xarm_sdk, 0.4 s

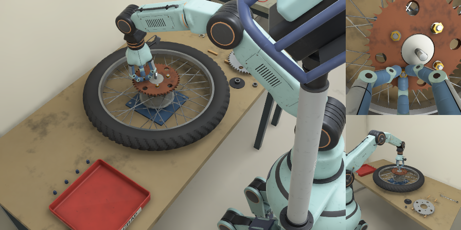R 581 88 145, -6 -8 -99, -81 58 0, 9, tips 0 -12 146, 11 5 146, -11 6 146. Base. Camera -168 777 1083, 44 -49 -75, -76 -66 -1
arm.set_servo_cartesian([581.2, 87.9, 145.3, 180.0, -5.7, -125.8])
arm.set_gripper_position(52)
arm.move_thumb(0.0, -12.4, 146.4)
arm.move_index(11.3, 5.5, 146.2)
arm.move_middle(-10.7, 5.5, 146.4)
base.move(0.0, 0.0, 0.0)

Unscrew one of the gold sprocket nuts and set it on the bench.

arm.set_servo_cartesian([580.9, 87.7, 156.2, 181.8, -5.4, -144.2])
arm.set_gripper_position(109)
arm.move_thumb(0.0, -16.5, 146.6)
arm.move_index(14.9, 7.6, 146.2)
arm.move_middle(-15.0, 8.3, 146.8)
base.move(0.1, 0.1, 0.0)
